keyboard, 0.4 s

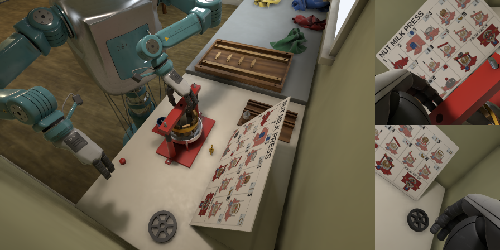R -267 485 255, 0 100 0, 79 0 -61, 33, tips 15 23 125, 21 71 125, 4 71 125. L -54 512 502, -1 100 2, -88 -2 47, 46, tips 15 -16 124, 21 -77 125, 4 -77 125. Base. Camera 1482, -5 78 63, 100 6 0

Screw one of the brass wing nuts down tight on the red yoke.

L> r30 w19 e10
